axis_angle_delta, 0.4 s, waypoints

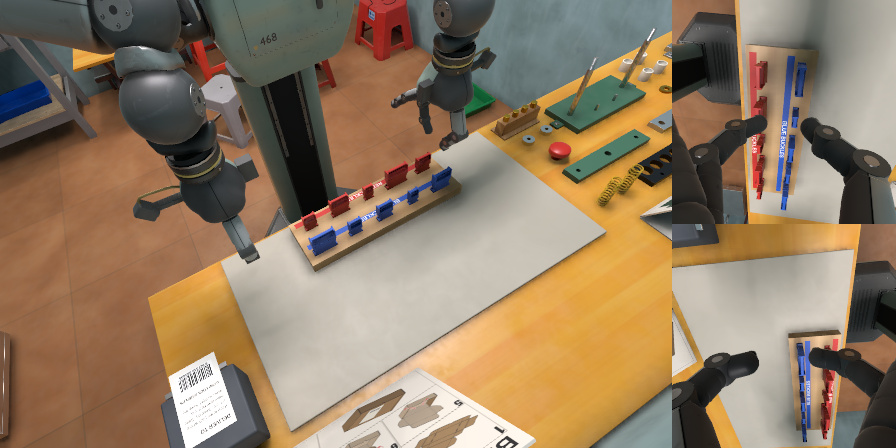R 479 -266 210, 1 1 -100, -100 1 -1, 40, tips 0 -30 129, 23 103 129, 0 28 131, -23 101 131. L 439 125 175, -9 0 -100, 100 1 -9, 29, tips 0 24 145, 23 -100 132, 0 -23 146, -23 -102 130. Base. Camera 841 -244 646, -56 20 -80, 48 87 -12

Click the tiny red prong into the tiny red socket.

right position: 0.0 0.0 0.0; gripper: 4.0; thumb: 0.0 -0.1 0.1; index: 0.0 0.0 0.0; middle: 0.0 -0.1 0.0; ring: 0.0 0.2 -0.2
left position: 2.9 10.6 2.9; rotation: 0.72 -0.66 -0.24 0.5; gripper: 3.0; thumb: 0.0 0.1 0.0; index: 0.0 -0.3 -0.3; middle: 0.0 0.0 0.0; ring: 0.0 0.0 0.0
base: 0.0 0.0 0.0
